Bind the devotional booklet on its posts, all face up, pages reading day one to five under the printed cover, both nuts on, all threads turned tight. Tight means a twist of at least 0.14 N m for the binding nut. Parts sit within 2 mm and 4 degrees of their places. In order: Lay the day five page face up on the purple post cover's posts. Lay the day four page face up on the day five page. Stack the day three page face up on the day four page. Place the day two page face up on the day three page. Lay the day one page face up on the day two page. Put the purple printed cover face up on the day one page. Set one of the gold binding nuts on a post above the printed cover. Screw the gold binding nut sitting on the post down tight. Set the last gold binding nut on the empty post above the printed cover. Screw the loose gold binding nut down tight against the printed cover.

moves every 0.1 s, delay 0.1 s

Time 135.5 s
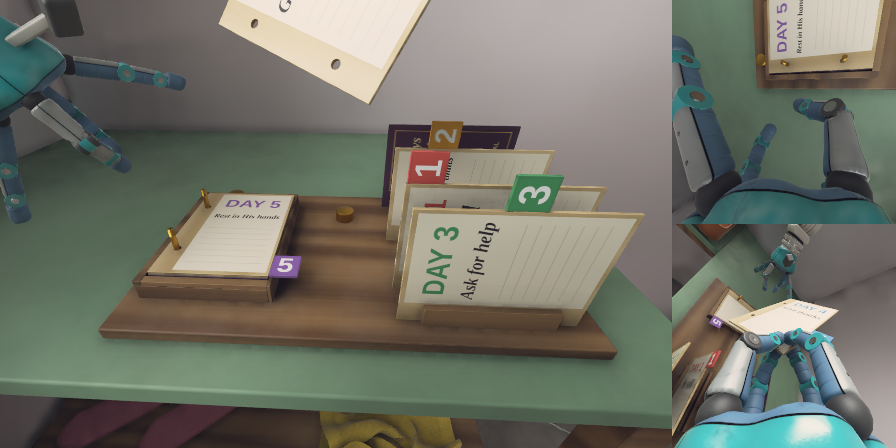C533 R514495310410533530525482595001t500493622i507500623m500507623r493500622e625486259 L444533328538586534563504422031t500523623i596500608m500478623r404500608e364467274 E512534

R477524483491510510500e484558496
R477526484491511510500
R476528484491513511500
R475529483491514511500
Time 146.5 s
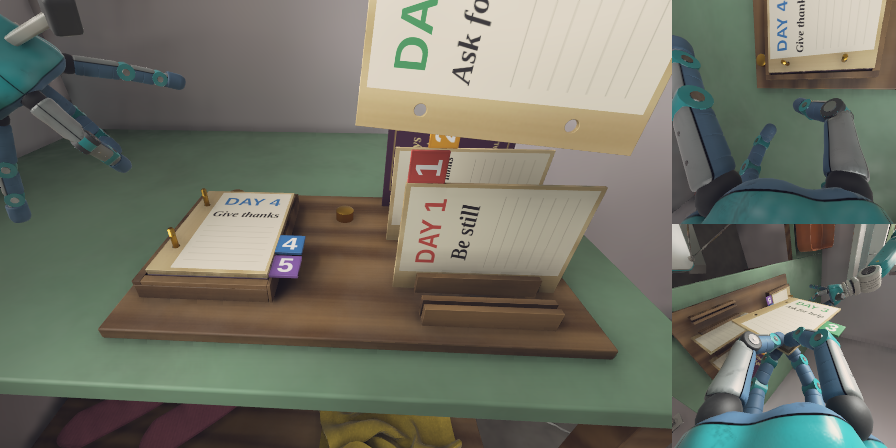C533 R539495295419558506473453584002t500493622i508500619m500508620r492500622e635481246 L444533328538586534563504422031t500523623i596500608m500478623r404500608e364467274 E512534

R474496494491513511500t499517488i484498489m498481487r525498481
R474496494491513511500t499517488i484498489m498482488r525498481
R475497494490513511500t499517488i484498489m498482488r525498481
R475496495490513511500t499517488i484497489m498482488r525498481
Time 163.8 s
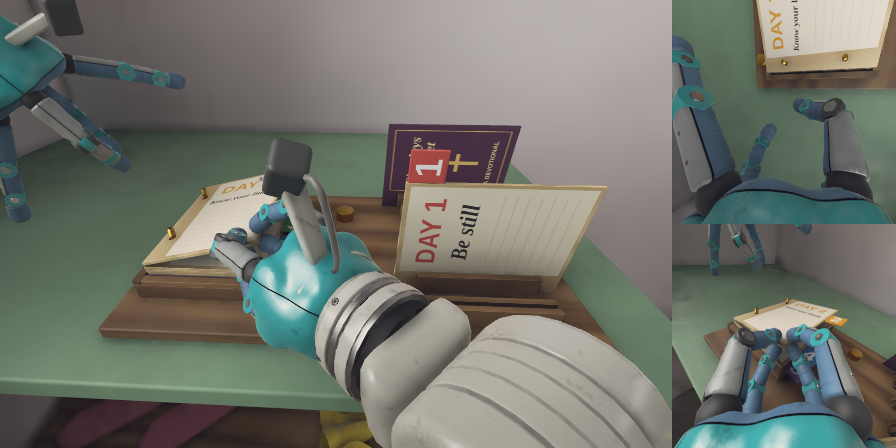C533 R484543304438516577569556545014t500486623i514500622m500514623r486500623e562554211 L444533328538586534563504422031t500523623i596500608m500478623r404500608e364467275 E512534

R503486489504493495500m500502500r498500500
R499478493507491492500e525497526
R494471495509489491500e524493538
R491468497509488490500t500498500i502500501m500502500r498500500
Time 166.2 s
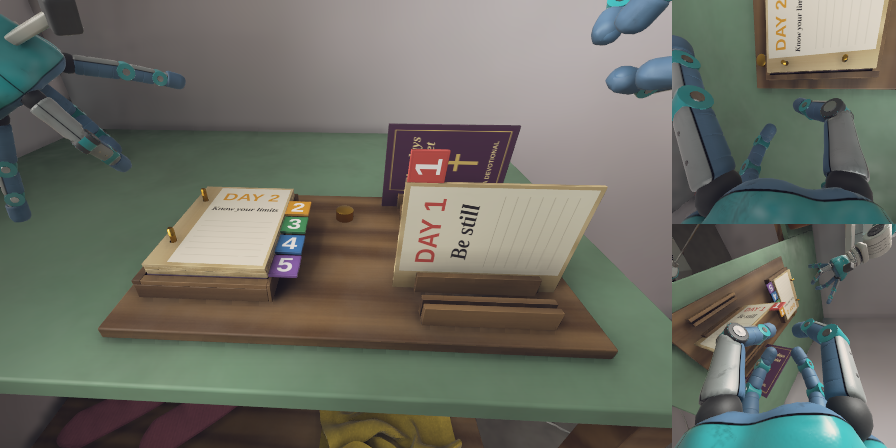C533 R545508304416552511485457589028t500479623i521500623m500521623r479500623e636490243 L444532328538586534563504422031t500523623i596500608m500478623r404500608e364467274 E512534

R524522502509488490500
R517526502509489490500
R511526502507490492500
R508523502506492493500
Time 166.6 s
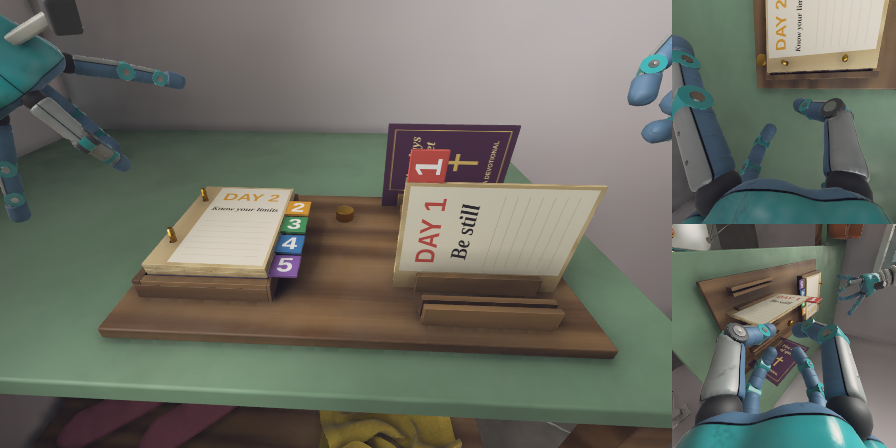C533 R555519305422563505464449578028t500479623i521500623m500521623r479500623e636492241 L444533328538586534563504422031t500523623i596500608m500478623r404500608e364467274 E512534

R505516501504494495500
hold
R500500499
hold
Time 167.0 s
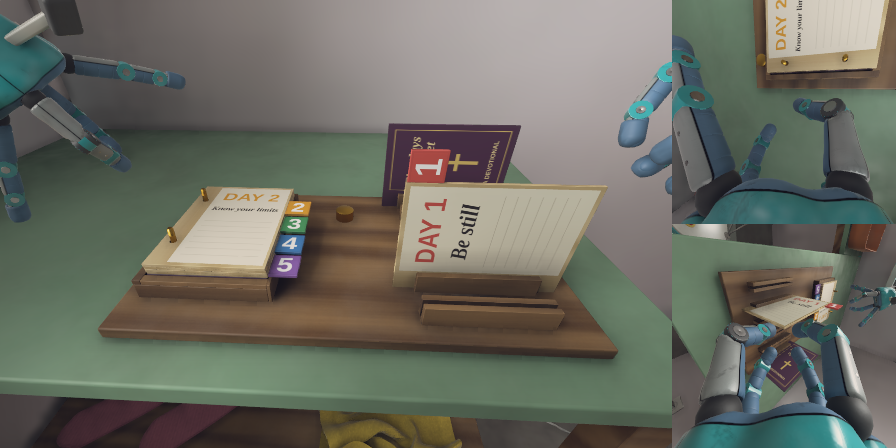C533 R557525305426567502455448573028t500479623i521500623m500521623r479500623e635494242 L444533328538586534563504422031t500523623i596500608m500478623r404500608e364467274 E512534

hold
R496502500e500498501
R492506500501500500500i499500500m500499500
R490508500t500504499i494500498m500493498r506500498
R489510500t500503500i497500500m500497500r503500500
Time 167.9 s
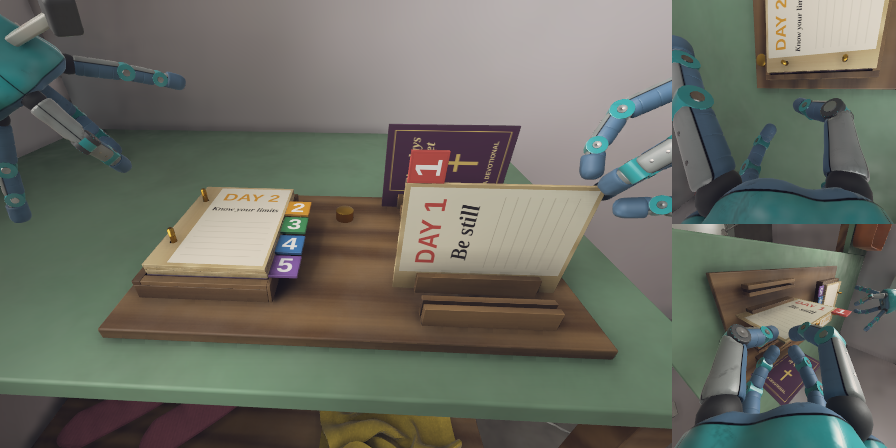C533 R551530305426567503455448573020t500483622i516500622m500516622r484500622e633497245 L444533328538586534563504422031t500523623i596500608m500478623r404500608e364467274 E512534

R495503499t500500502i501500503m500501503r498500503
Rt500504501i497500501m500497501r503500501
Rt500505500i495500500m500495500r504500500
Rt500505500i495500500m500495500r505500500
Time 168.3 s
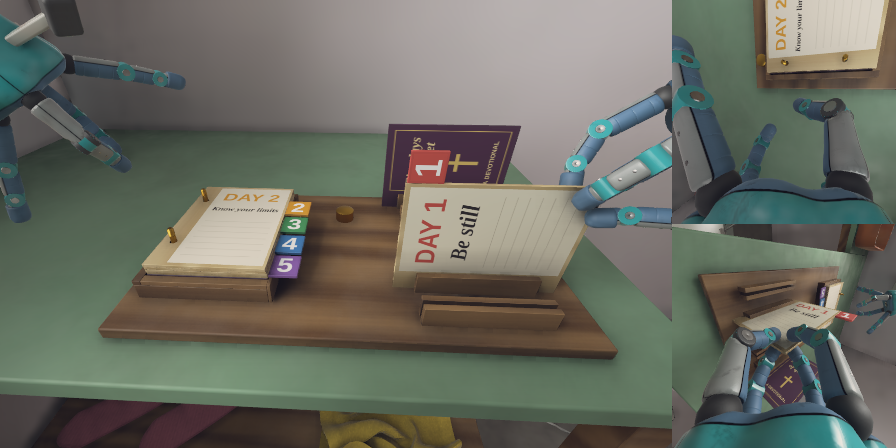C533 R548533305426567503455448573012t500487623i513500623m500512623r487500623e632498246 L444533328538586534563504422031t500523623i596500608m500478623r404500608e364467274 E512534

Rt500506500i495500500m500494500r505500500
Rt500501499i498500499m500498499r502500499
Rt500508495i487500493m500487492r512500493
Rt500515489i478500484m500477483r522500485
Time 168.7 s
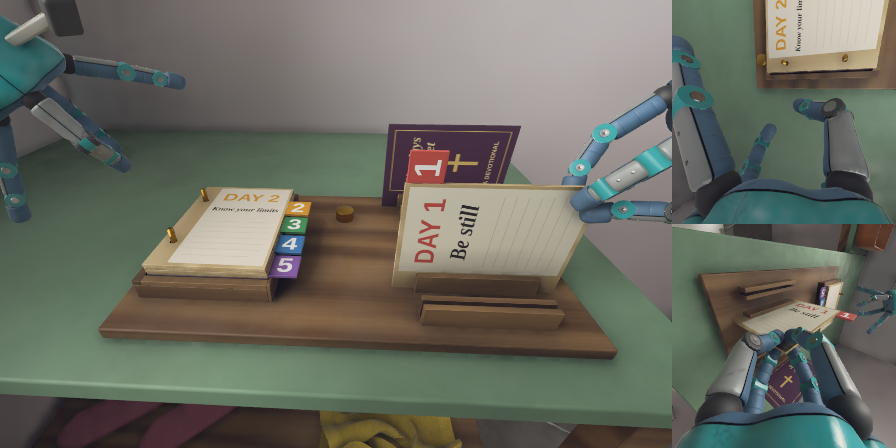C533 R548533305426567503455448573005t500491624i510500624m500510625r490500624e632498246 L444533328538586534563504422031t500523623i596500608m500478623r404500608e364467274 E512534

Rt500520486i473500479m500472478r526500480
Rt500518487m500474480
R500498500
R500492500t500517488
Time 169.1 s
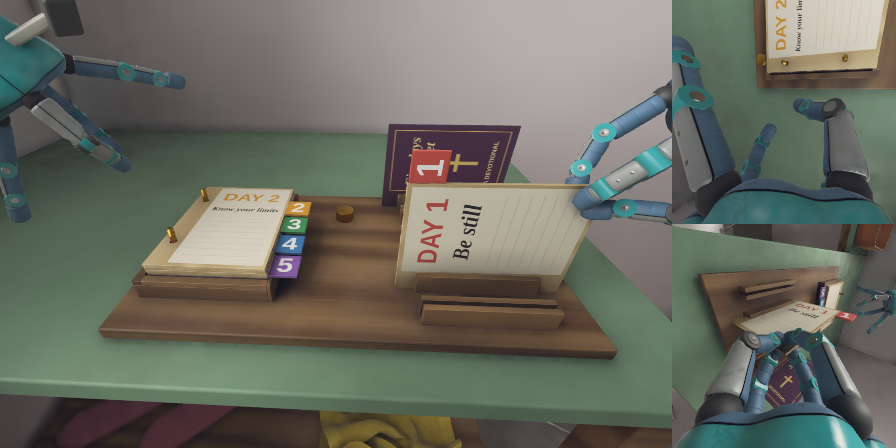C533 R548533305426567503455448573001t500493622i507500622m500508622r492500622e632498246 L444533328538586534563504422031t500523623i596500608m500478623r404500608e364467274 E512534

R499483499500501500500
R498471499
R497462499499501501500
R495453500499502502500
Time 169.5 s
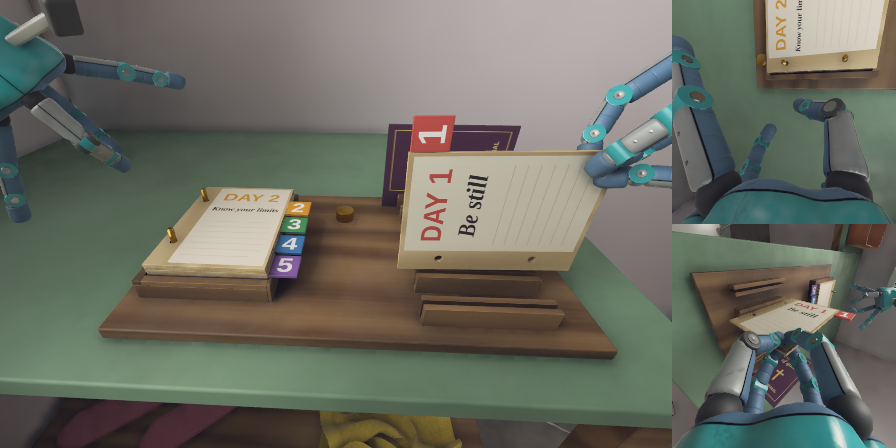C533 R548527306426567503456448573001t500493622i507500622m500508622r492500622e632495247 L444533328538586534563504422031t500523623i596500608m500478623r404500608e364467274 E512534

R493447500498503502500
R492447499497503503500e500474509
R490452498497504504500e500478507
R486464496495506506500
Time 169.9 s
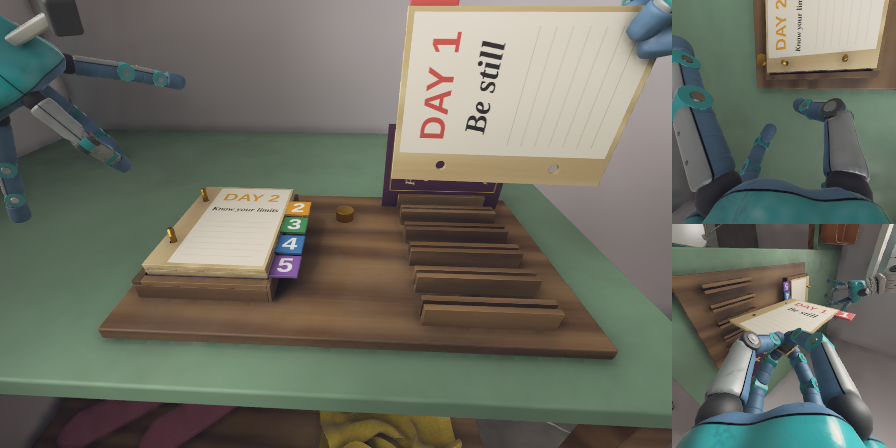C533 R545503306423564504461449577001t500493622i507500622m500508622r492500622e633486250 L444533328538586534563504422031t500523623i596500608m500478623r404500608e364467274 E512534

R481477493493509508500
R477488491492511510500
R475494491491512511500
R474496490490512511500
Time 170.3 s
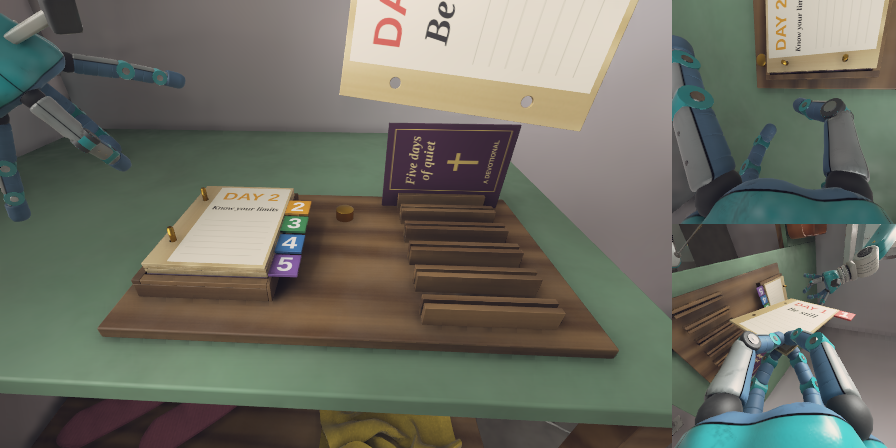C533 R536494303417555509479454586001t500493622i507500622m500508622r492500622e632482251 L444532328538586534563504422031t500523623i596500608m500478623r404500608e364466274 E512534

R474496490490513511500
R474496490491513511500
R475497490491513511500
R475498491490513511500
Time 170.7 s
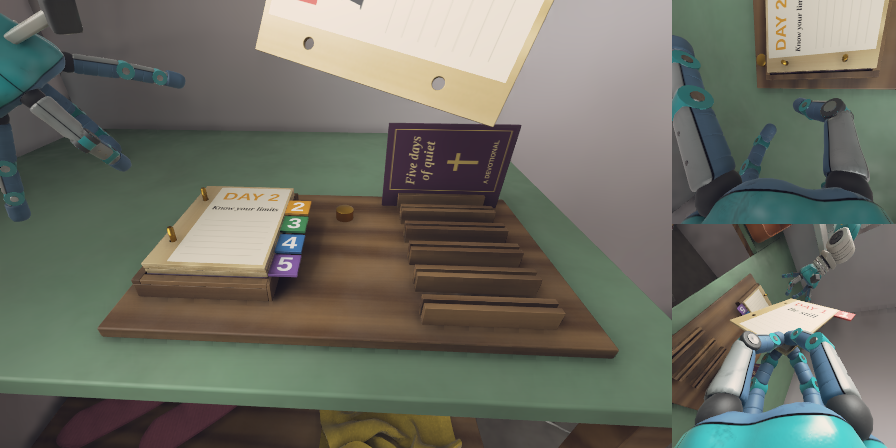C533 R525492299412543518503466594001t500493622i507500622m500508622r492500622e632484251 L444532328538586534563504422031t500523623i596500608m500478623r404500608e364466274 E512534

R474500491490513511500
R474507491490512511500
R475515490490512511500
R475523491490513511500
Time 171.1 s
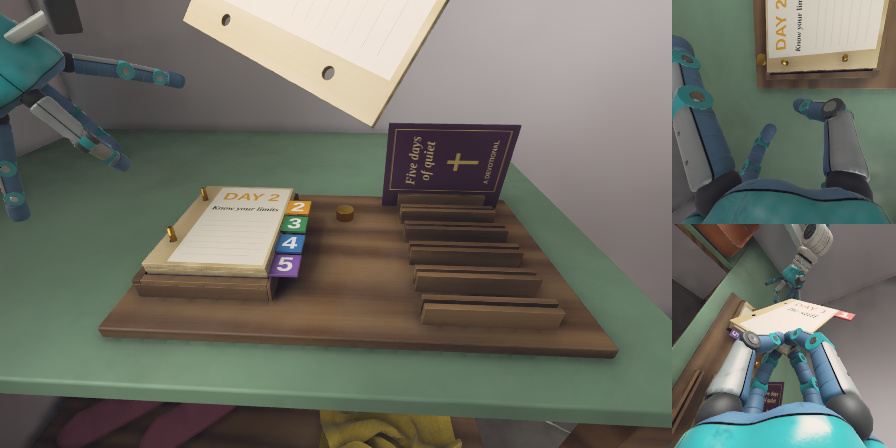C533 R513494295410532529524483595001t500493622i507500622m500508622r492500622e630484254 L444532328538586534563504422031t500523623i596500608m500478623r404500608e364466274 E512534

R476527493491513511500
R476529494491513511500
R476529493490513511500
R475529493490513511500
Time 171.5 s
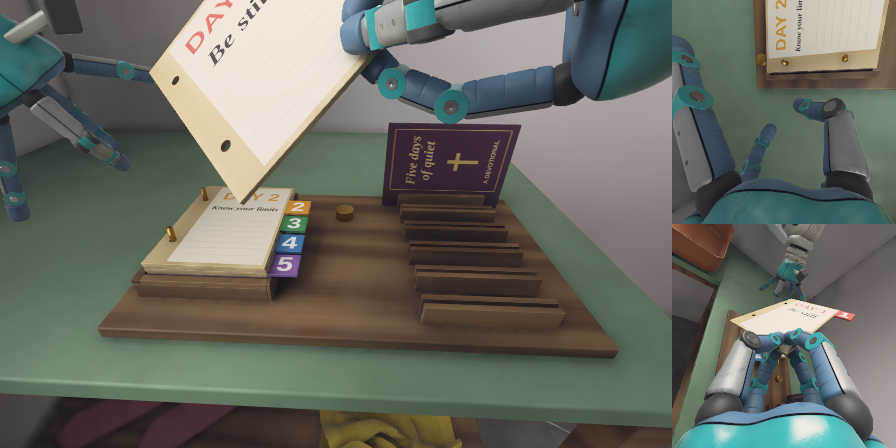C533 R503506292412523542543503590001t500493622i507500622m500508622r492500622e618513253 L444532328538586534563504422031t500523623i596500608m500478623r404500608e364467274 E512534

R476530493491513510500
R476529494491513510500
R477527497491513511500
R480525505491513511500
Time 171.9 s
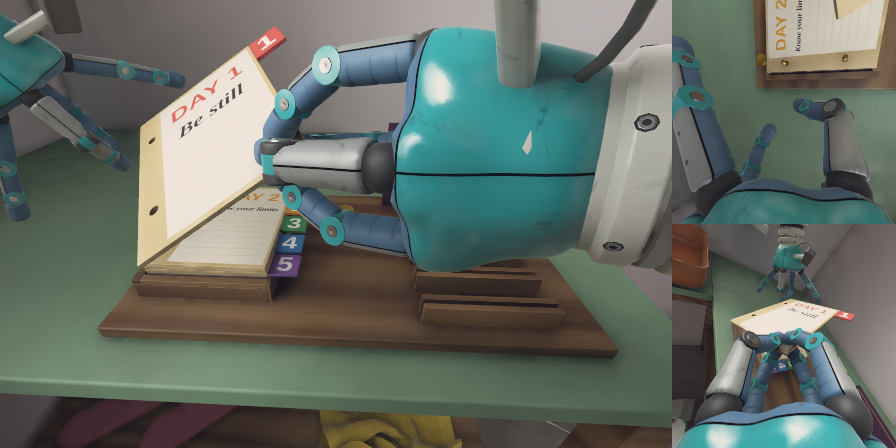C533 R494518291417517554556521580001t500493622i507500622m500508622r492500622e598541237 L444532328538586534563504422031t500523623i596500608m500478623r404500608e364466274 E512534

R483523513491513510500
R486520520490512510500e460513475
R488518523490512511500e461508481
R490517523491512510500
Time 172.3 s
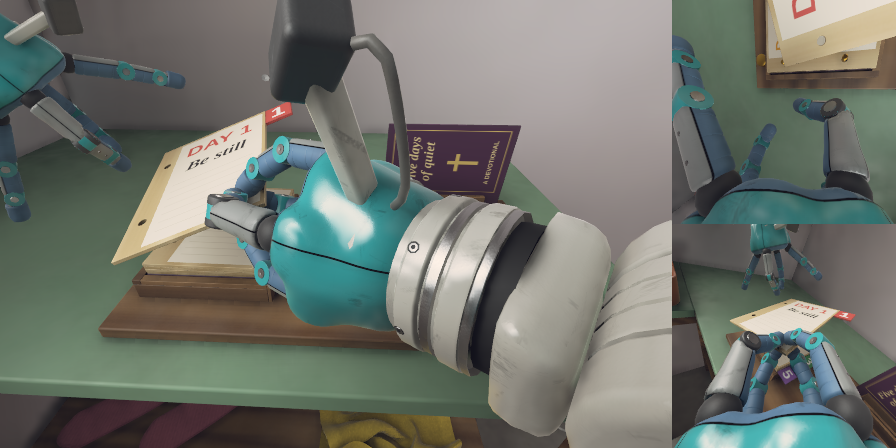C533 R486529298428513568566545561001t500493622i507500622m500508622r492500622e578552222 L444533328538586534563504422031t500523623i596500608m500478623r404500608e364467274 E512534

R491517520492511509500
R493515514495508507500
R496512509497505504500
R498507504498502502500
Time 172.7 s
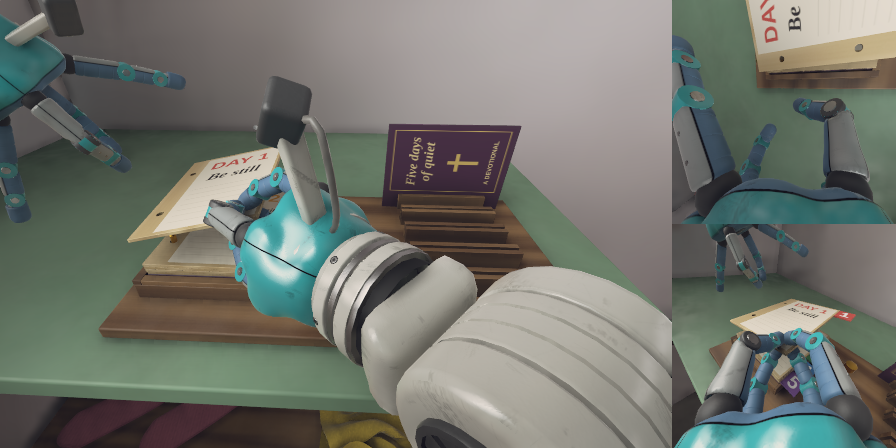C533 R483537306437513576567558546001t500493622i507500622m500508622r492500622e563554215 L444533328538586534563504422031t500523623i596500608m500478623r404500608e364467275 E512534

hold
hold
hold
R500499499500502499500t500516490m501474480r524500482
R501500499500503498500
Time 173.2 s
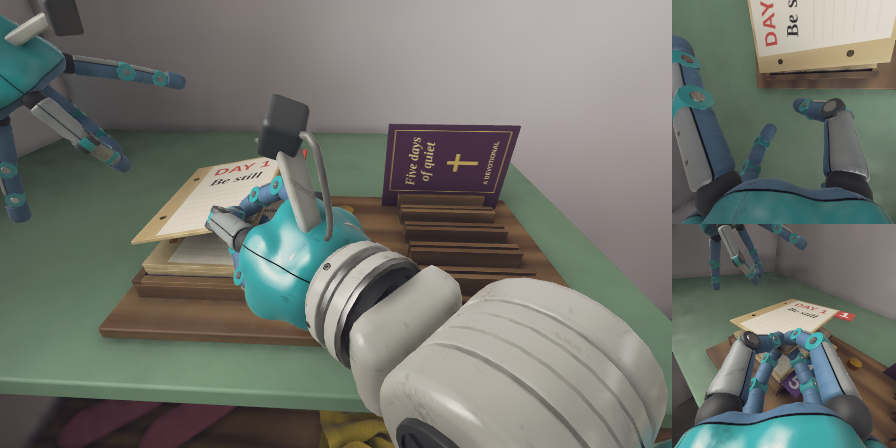C533 R482538306437513577567560545001t500493622i507500622m500508622r492500622e561554214 L444533328538586534563504422031t500523623i596500608m500478623r404500608e364467274 E512534

R500502499
R500503500500501499500
R500503500500501498500
R500502499
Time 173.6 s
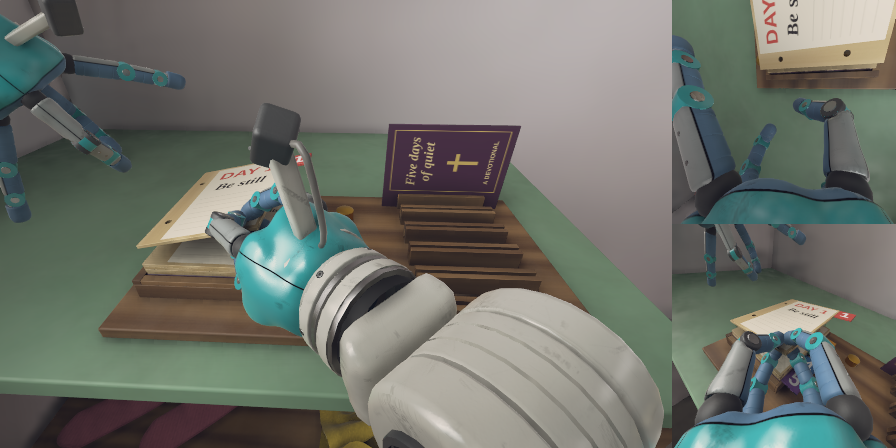C533 R482539306440514578569558543001t500493622i507500622m500508622r492500622e559554211 L444533328538586534563504422031t500523623i596500608m500478623r404500608e364467275 E512534

R499502499500500499500
R499503500
R499504500500500499500
R499504500
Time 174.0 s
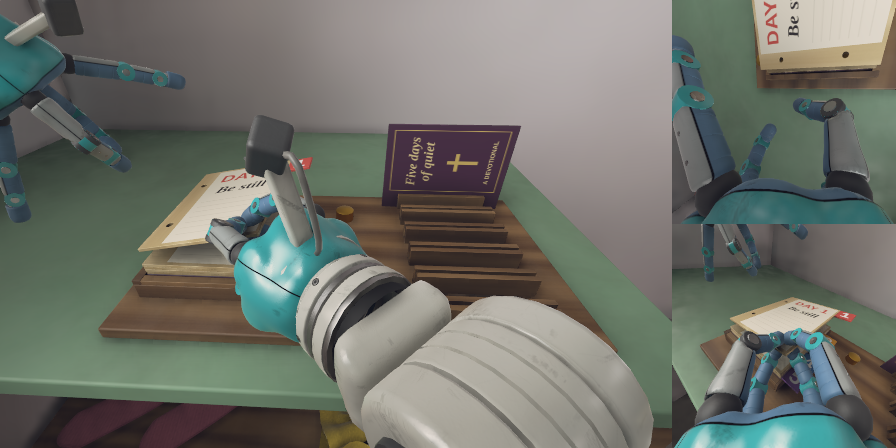C533 R482541306440516579570557542001t500493622i507500622m500508622r493500622e558554211 L444533328538586534563504422031t500523623i596500608m500478623r404500608e364467274 E512534

R499502499500500499500
hold
hold
hold
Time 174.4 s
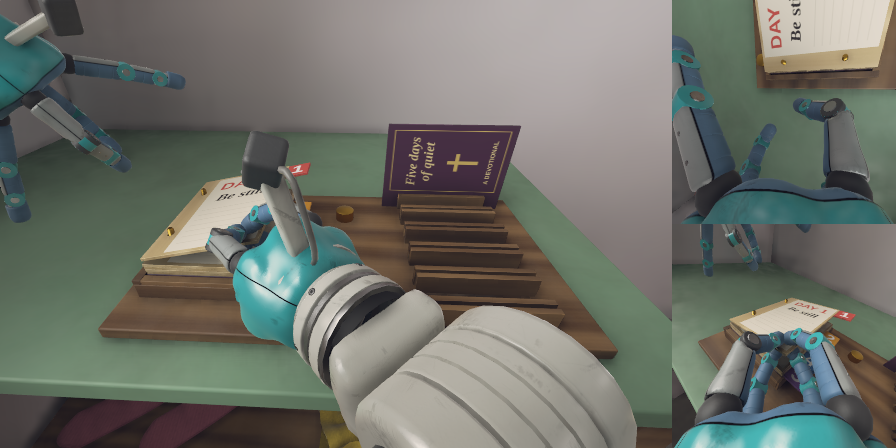C533 R482543306441516579571556542001t500493622i507500622m500508622r493500622e558554211 L444533328538586534563504422031t500523623i596500608m500478623r404500608e364467274 E512534

R500498500t500509495i486500491m500485491r513500492
R500497500t500499500i499500500m500499500r501500500
Rt500499500i501500500m500501500r499500500
R501497499t500498500i502500500m500503500r498500500
R502497495t500497499i503500499m500503499r497500499
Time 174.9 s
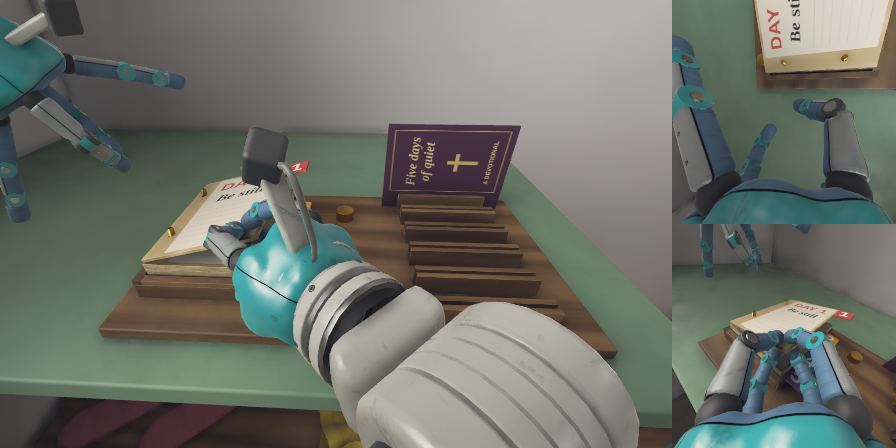C533 R482542306441516579571556542005t500491623i509500623m500509623r491500623e558553211 L444533328538586534563504422031t500523623i596500608m500478623r404500608e364467274 E512534

R504498491501499499500t500494500i506500500m500506500r494500500
R506496488502498498500t500493500i507500500m500507500r493500500
R507493487503496497500t500496500i505500500m500505500r495500500e520502501
R504486490504493495500t500499500i502500500m500502500r498500501e525500513
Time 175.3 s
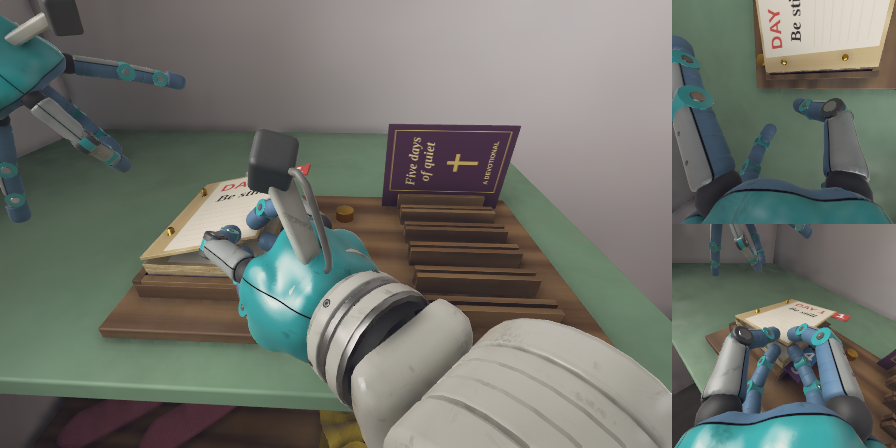C533 R484541303439516578571554545018t500484623i515500623m500516623r485500622e561554209 L444533328538586534563504422031t500523623i596500608m500478623r404500608e364467275 E512534

R500479493506491493500e526497525
R495473495508489491500
R493471497509488490500t500495500i505500500m500504500r495500500
R492469498509487490500
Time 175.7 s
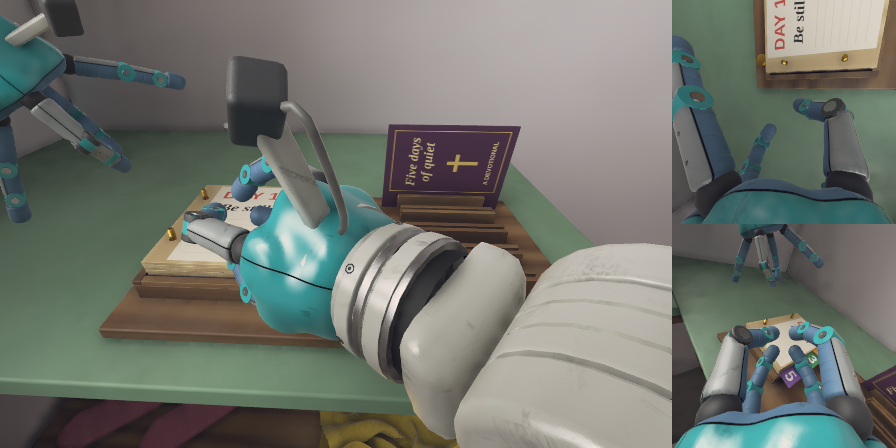C533 R483532299430516570569540560020t500484623i516500623m500517623r483500623e571553219 L444533328538586534563504422031t500523623i596500608m500478623r404500608e364467275 E512534

R493468499509487490500m500504500r496500500
R500469503509488490500
R509472509509488490500e532468552
R518474515509487490500
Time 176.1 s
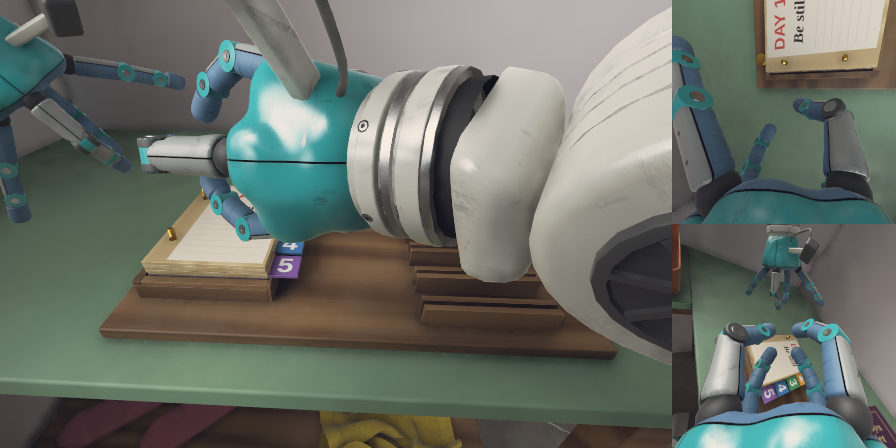C533 R481519300421518558561521576029t500479623i521500623m500521623r479500623e580545239 L444533328538586534563504422031t500523623i596500608m500478623r404500608e364467274 E512534

R526474520509487490500
R529474522508488490500
R530475522508488490500
R531477522509487490500
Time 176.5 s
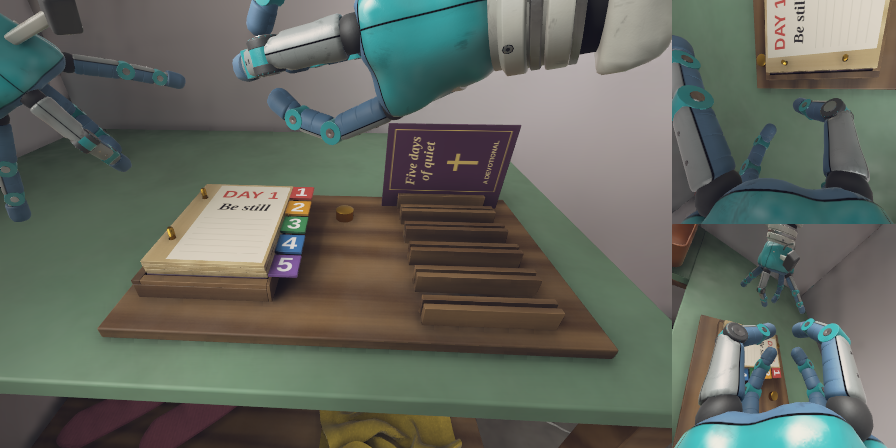C533 R490510307415523547549504587029t500479623i521500623m500521623r479500623e599524259 L444532328538586534563504422031t500523623i596500608m500478623r404500608e364467274 E512534

R533480521509487490500
R535485520508489490500e531438504
R537492519507489491500e522468494
R540499518507488491500e514494490
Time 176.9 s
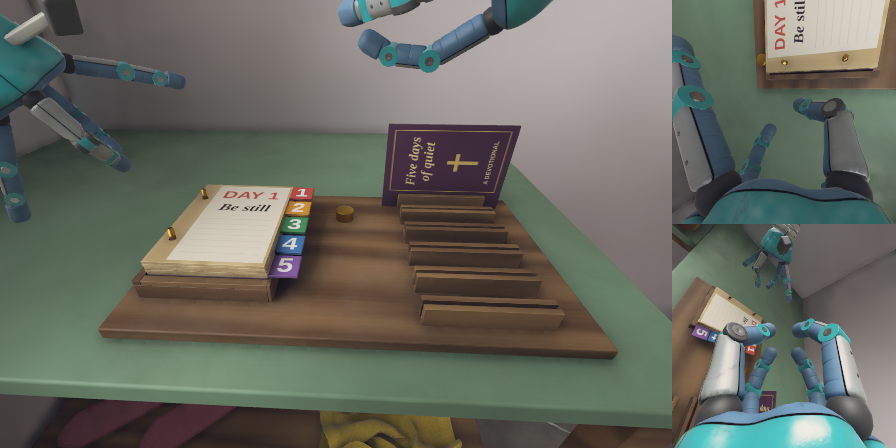C533 R507502317412533534530483594029t500479623i521500623m500521623r479500623e616494265 L444533328538586534563504422031t500523623i596500608m500478623r404500608e364467274 E512534

R544504517508487490500
R546506517509487490500
R547506517509487490500
R547505517509486490500
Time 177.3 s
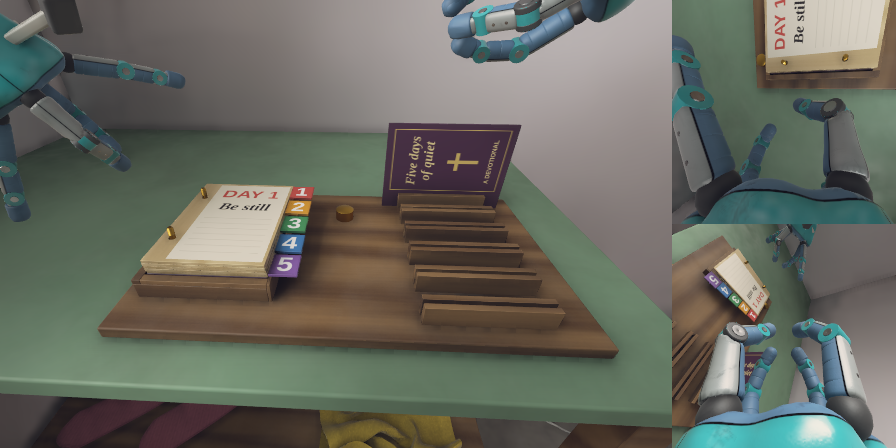C533 R526504326412542522509469595029t500479623i521500623m500521623r479500623e621494261 L444532328538586534563504422031t500523623i596500608m500478623r404500608e364467274 E512534

R547506518509486490500
R544508518509487490500
R541510517509488490500
R533513516509489490500
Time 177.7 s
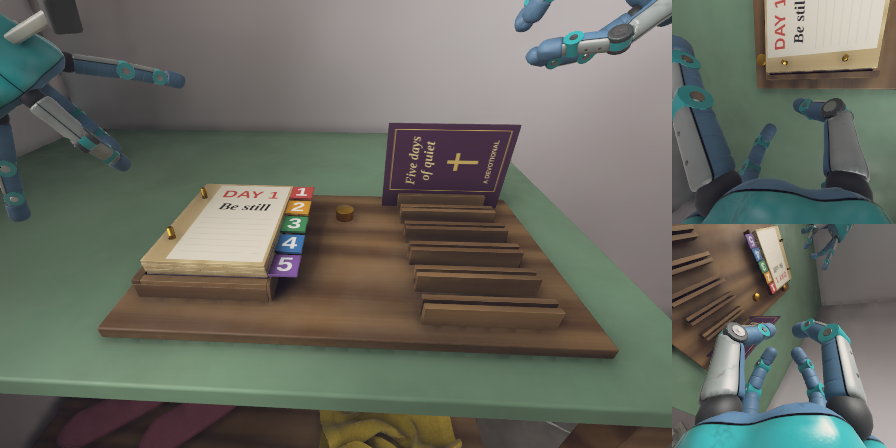C533 R546508334415552511485457589029t500479623i521500623m500521623r479500623e621493262 L444532328538586534563504422031t500523623i596500608m500478623r404500608e364466274 E512534

R524518514508490491500
R516523512507490491500
R512525511507490492500
R509524510507492493500
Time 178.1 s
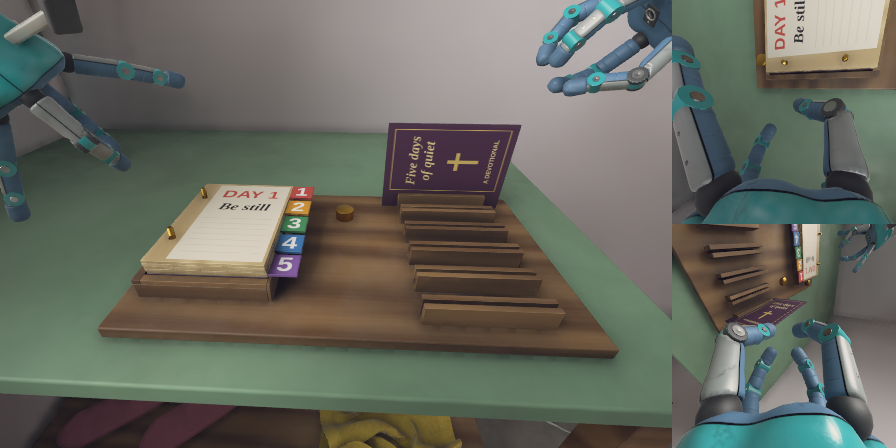C533 R556517340421562505466450580029t500479623i521500623m500521623r479500623e616492266 L444532328538586534563504422031t500523623i596500608m500478623r404500608e364467274 E512534

R507519508505493494500e489498508
R505511505503496496500e493496506
hold
hold
